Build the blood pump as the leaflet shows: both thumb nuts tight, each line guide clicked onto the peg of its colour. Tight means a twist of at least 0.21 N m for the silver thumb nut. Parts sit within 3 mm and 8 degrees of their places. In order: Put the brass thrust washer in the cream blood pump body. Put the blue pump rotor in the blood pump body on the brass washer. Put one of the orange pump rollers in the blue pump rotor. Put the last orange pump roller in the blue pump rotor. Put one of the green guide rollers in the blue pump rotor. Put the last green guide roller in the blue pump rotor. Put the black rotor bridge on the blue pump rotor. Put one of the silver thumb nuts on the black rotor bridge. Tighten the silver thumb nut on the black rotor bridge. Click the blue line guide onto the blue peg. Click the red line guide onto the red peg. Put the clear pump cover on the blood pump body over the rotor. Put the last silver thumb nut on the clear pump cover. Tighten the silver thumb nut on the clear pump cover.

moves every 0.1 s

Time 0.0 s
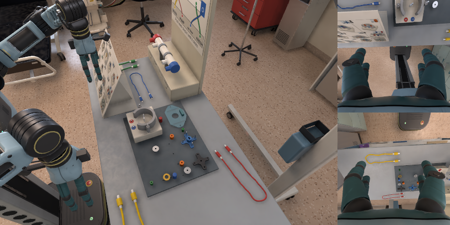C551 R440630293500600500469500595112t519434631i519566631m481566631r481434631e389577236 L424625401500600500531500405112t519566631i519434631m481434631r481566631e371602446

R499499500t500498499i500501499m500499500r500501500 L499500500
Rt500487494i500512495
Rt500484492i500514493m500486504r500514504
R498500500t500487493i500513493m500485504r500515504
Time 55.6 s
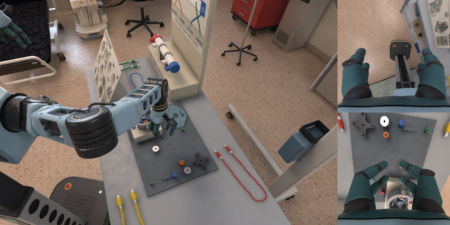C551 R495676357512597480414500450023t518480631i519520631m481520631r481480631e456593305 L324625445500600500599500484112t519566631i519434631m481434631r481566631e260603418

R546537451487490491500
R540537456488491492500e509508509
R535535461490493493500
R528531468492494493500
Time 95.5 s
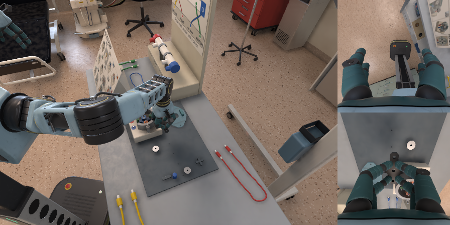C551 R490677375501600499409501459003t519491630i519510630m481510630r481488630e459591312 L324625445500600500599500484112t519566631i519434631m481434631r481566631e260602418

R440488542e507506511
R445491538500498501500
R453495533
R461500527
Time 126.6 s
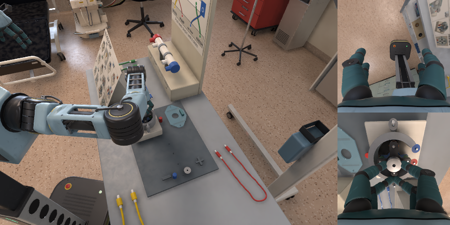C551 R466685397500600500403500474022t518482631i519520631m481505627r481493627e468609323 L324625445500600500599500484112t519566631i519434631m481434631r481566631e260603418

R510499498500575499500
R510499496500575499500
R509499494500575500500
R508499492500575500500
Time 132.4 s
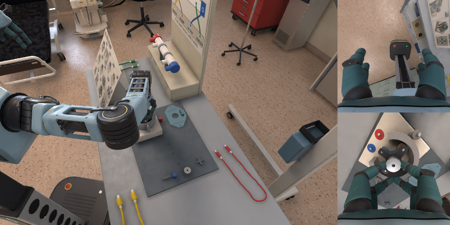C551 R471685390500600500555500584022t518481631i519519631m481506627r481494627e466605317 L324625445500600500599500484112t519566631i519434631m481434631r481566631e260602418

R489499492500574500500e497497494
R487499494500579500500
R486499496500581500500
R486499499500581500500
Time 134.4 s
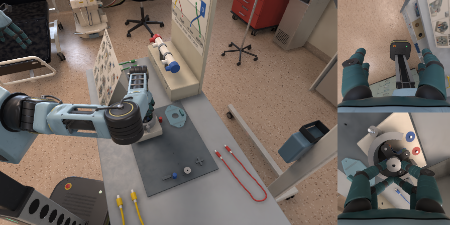C551 R469685397500600500404500528022t518481631i519519631m481506627r481494627e468609323 L324625445500600500599500484112t519566631i519434631m481434631r481566631e260602418

R509499492500581499500e498496495
R507499491500577499500e498497494
R504499492500557500500
hold
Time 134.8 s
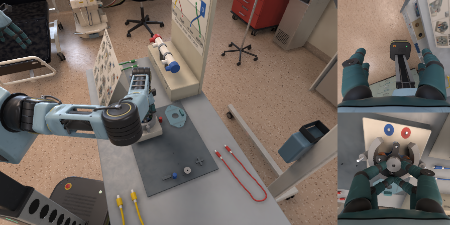C551 R472685394500600500455500589022t518481631i519519631m481506627r481494627e467608321 L324625445500600500599500484112t519566631i519434631m481434631r481566631e260602418

hold
hold
hold
hold
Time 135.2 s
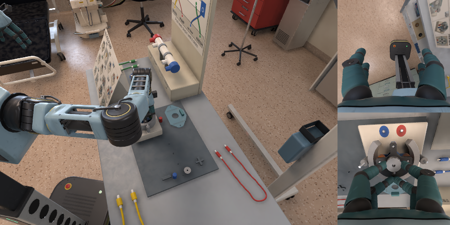C551 R472685394500600500466500594022t518481631i519519631m481506627r481494627e467607321 L324625445500600500599500484112t519566631i519434631m481434631r481566631e260602418

R499499501500495500500t500510497i500484494m500495498r500505498
R498499502500486500500t500503499i500494498m500498499r500502499
R496499505500467500500t500499500i500501500m500501500r500499500
R494499507500447500500t500497500i500503500m500503500r500497500
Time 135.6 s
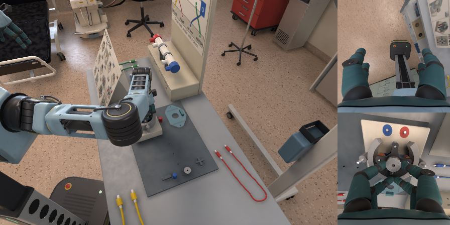C551 R471685395500600500447500585025t519479631i519520631m481507627r481492627e467608321 L324625445500600500599500484112t519566631i519434631m481434631r481566631e260602418

R491499507500433500500t500496500i500505500m500504500r500496500
R489499506500427500500
R487499504501424500500i500502500
R487499501501424500500t500501500i500499500m500508502r500493502
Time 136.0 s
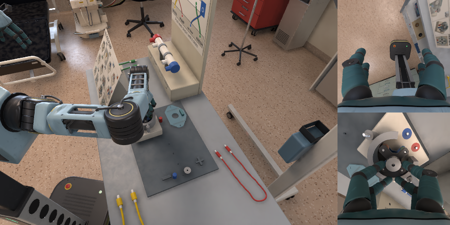C551 R468685397500600500402500522032t519476631i519524631m481510627r481489627e468609323 L324625445500600500599500484112t519566631i519434631m481434631r481566631e260602418

R487499499501423500500i500499500m500510503r500491503
R487499496500423500500t500501500m500511503r500490503
R488499494500423500500r500492502
R489499492500423500500m500505501e499500495
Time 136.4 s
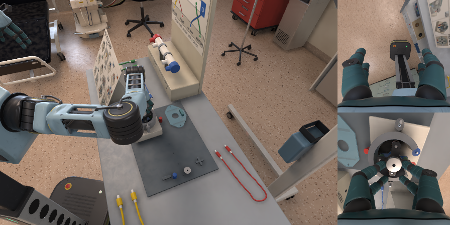C551 R465685396500600500419500441030t519477631i519523631m481521630r481479630e468609323 L324625445500600500599500484112t519566631i519434631m481434631r481566631e260602418

R491499490500423500500m500503501
R493499488500423500500
R495499487500423500500
R498499487501423500500
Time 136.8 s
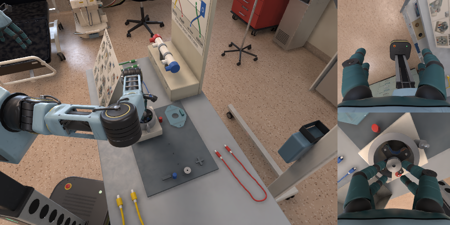C551 R463685393500600500491500400030t519477631i519523631m481523631r481477631e467607320 L324625445500600500599500484112t519566631i519434631m481434631r481566631e260602418

R500499487501423500500
R503499487500423500500
R505499489500423500500
R508499491500423500500
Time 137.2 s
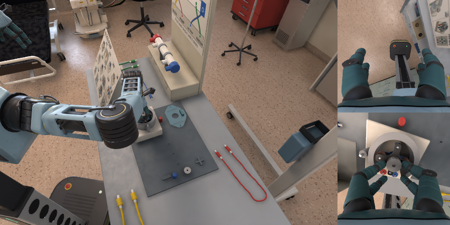C551 R464685389500600500569500428030t519477631i519523631m481523631r481477631e465604317 L324625445500600500599500484112t519566631i519434631m481434631r481566631e260602418

R509499493500424500500e498500495
R510499494500424500500
R511499497500423500500
R511499499500423500500
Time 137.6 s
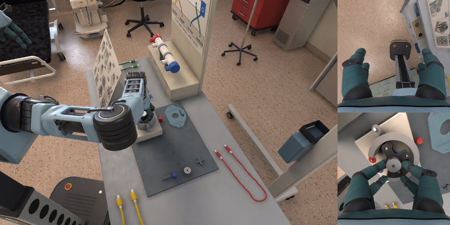C551 R468685388500600500600500504030t519477631i519523631m481523631r481477631e465604316 L324625445500600500599500484112t519566631i519434631m481434631r481566631e260603418

R511500502500423500500
R510500505500423500500
R509499507500423500500
R507499508501427500500
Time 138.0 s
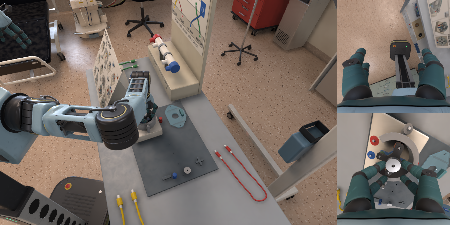C551 R471685389500600499563500577031t519477631i519523631m481523631r481477631e465605317 L324625445500600500599500484112t519566631i519434631m481434631r481566631e260603418

R504499506501446500500
hold
hold
hold
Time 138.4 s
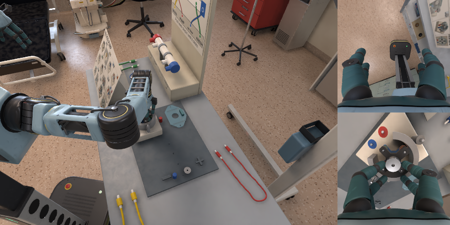C551 R472685391500600500531500595031t519477631i519523631m481523631r481477631e466606318 L324625445500600500599500484112t519566631i519434631m481434631r481566631e260603418

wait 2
Rt500505500i500495500m500495500r500504500
hold
Rt500505500i500495500
Rt500499500i500500501m500495500r500504501
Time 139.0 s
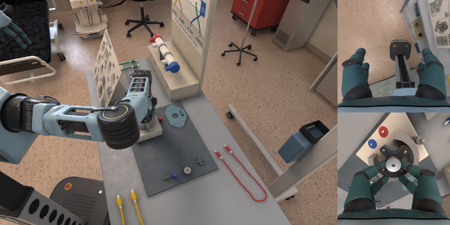C551 R472685391500600500531500595025t519479632i519520631m481519631r481481631e466606318 L324625445500600500599500484112t519566631i519434631m481434631r481566631e260603418

Ri500501500r500504501
Ri500500499m500496500r500504500
Rt500507498i500491497m500494498r500506498
Rt500517494i500477491m500482491r500519491
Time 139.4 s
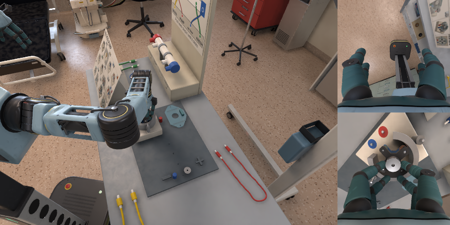C551 R472685391500600500531500595025t519478631i519520631m481514631r481485631e466606318 L324625445500600500599500484112t519566631i519434631m481434631r481566631e260603418

Rt500524489i500467483m500471483r500529483
Rt500525488i500465480m500473483r500527483
R499499499500502500500t500525489i500464480m500478486r500521486
R498499498500514500500m500479487
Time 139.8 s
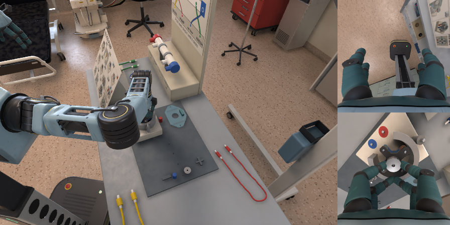C551 R472685391500600500532500595021t519481630i519518631m481505626r481494627e466606318 L324625445500600500599500484112t519566631i519434631m481434631r481566631e260603418

R497499496500529500500e500502497
R495499493500548500500
R492499492500562500500
R490499492500571500500
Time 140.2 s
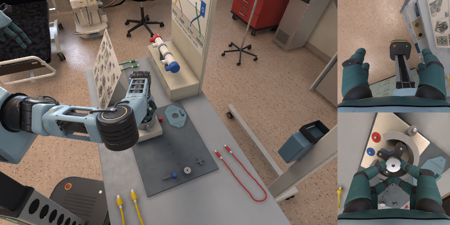C551 R471685389500600500568500573021t518481630i519518631m481505626r481494627e465605317 L324625445500600500599500484112t519566631i519434631m481434631r481566631e260602418

R488499494500575500500
R487499496500577500500
R486499499500578500500
R486499502500578500500
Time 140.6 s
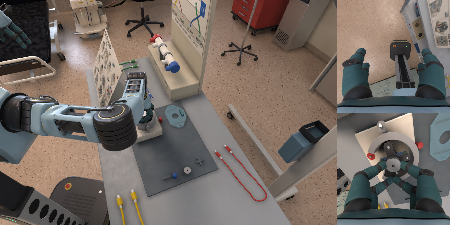C551 R467685387501600500600499499021t518481630i519518631m481505626r481494627e465603316 L324625445500600500599500484112t519566631i519434631m481434631r481566631e260602418

R487499504500578501500
R488499507500577501500e503506505
R490499509500577500500e504508507
R492499510500577500500e505511508
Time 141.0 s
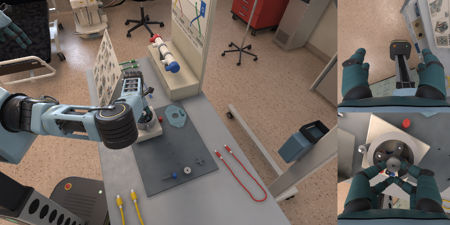C551 R464685389500600500565500424021t518481630i519518631m481505626r481494627e465604317 L324625445500600500599500484112t519566631i519434631m481434631r481566631e260603418

R494499512500578500500
R497499513500578500500t500523490i500465480m500480487r500521487
R499499512501574500500
R500499509501554500500
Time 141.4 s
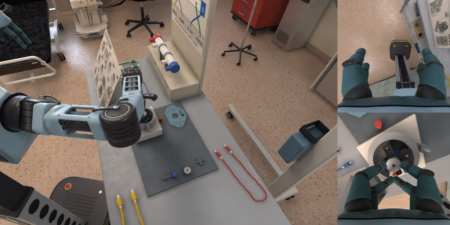C551 R463685393500600499485499401021t518481630i519519631m481505626r481494627e467607320 L324625445500600500599500484112t519566631i519434631m481434631r481566631e260602418

R500499505
hold
Rt501522491i500465481m500481488r500520488
hold
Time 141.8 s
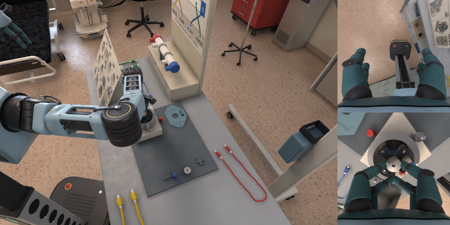C551 R463685394500600500459500409021t518481630i519519631m481505626r481494627e467608321 L324625445500600500599500484112t519566631i519434631m481434631r481566631e260602418

R499499500500500500500
hold
hold
R500499501500510499500
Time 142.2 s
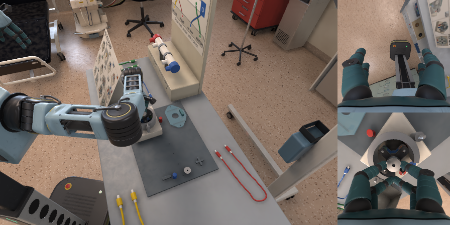C551 R463685394500600500459500409021t519481630i519519631m481505626r481494627e467608321 L324625445500600500599500484112t519566631i519434631m481434631r481566631e260602418

R501499503500521499500
R502499504500529500500
R503499504500533500500t499521491i500466481m500482489r500519488
R503499504500534500500
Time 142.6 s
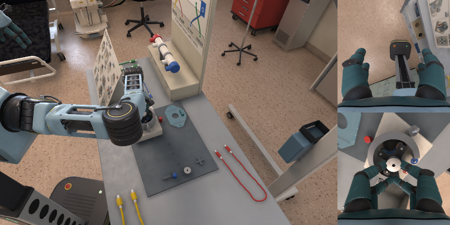C551 R464685395500600500436500423021t519481630i519519631m481505626r481494627e467609322 L324625445500600500599500484112t519566631i519434631m481434631r481566631e260602418

R503499504500535499500
R504499503500535499500
R504499503500535499500
R504499502500535500500
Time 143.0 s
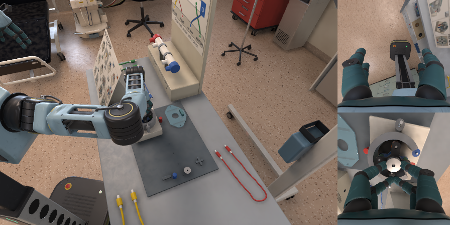C551 R465685396500600499412500453021t518481630i519519631m481505626r481494627e468609323 L324625445500600500599500484112t519566631i519434631m481434631r481566631e260602418

R505499502501535500500
R505499501501535500500
R505499501500535500500
R505499500500535499500
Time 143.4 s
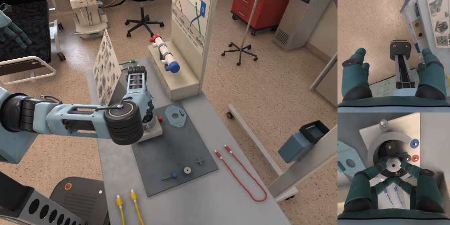C551 R467685397500600500401500489021t517481630i519519631m481505626r481494627e468609323 L324625445500600500599500484112t519566631i519434631m481434631r481566631e260602418

R505499500500534499500
R499499500500500500500
hold
hold
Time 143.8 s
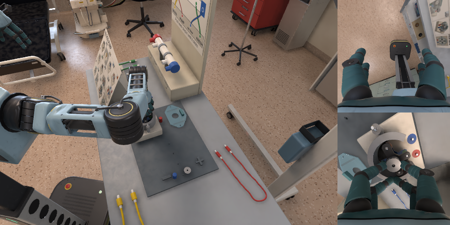C551 R467685397500600500400500504021t518481630i519519631m481505626r481494627e468609323 L324625445500600500599500484112t519566631i519434631m481434631r481566631e260602418

hold
hold
R499499499500501500500
R501499499500510500500
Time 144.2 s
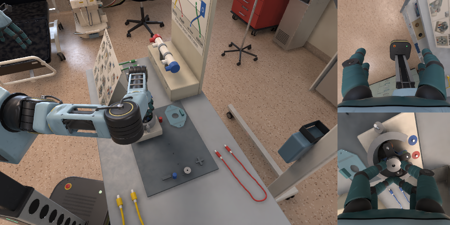C551 R467685397499600500400499500021t518481630i519518631m481505626r481494627e468609323 L324625445500600500599500484112t519566631i519434631m481434631r481566631e260602418

R502499499500518500500
R502499499500517499500
R501499499500511499500t501521491i499466480
Ri499465480
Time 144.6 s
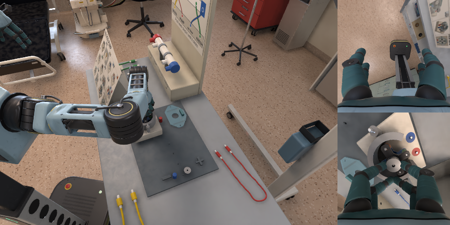C551 R468685397500600500401500515021t517481630i519519631m481505626r481494627e468609323 L324625445500600500599500484112t519566631i519434631m481434631r481566631e260602418

Ri499465480
Ri498465480m500481488
Ri498465480
Rt501516494i499473487m500486492r500515492
Rt500506499i499490497m500495498r500505498
Rt500499500i500501500m500501500r500499500
Rt500497500i500503500m500503500r500497500
Rt500495500i500505500m500505500r500495500
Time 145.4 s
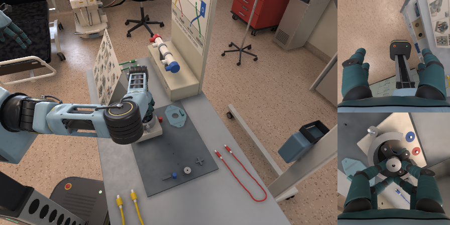C551 R468685397500600500401500517026t517479631i519521631m481507627r481492628e468609323 L324625445500600500599500484112t519566631i519434631m481434631r481566631e260602418

Rt501494500i500505500m500512502r500488502
Rt501497500m500514503r500487503
Rt501500500i500501500m500512503r500488503
R498498499m500508502
